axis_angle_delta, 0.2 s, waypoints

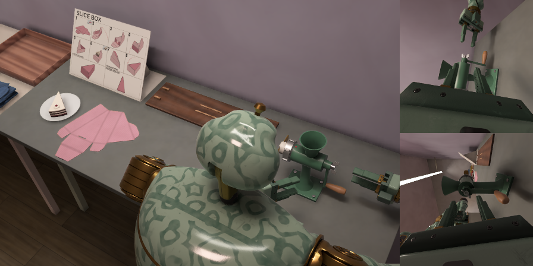R 516 -149 1011, -3 100 0, 24 1 -97, 46. L 369 -11 1038, 83 -53 -16, -19 0 -98, 36. Base. Camera -385 -302 2119, 54 44 -72, 55 -83 -9

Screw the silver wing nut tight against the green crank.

right position: 0.0 -0.9 0.0; rotation: 0.18 -0.13 0.98 0.1
left position: 0.0 0.0 0.0
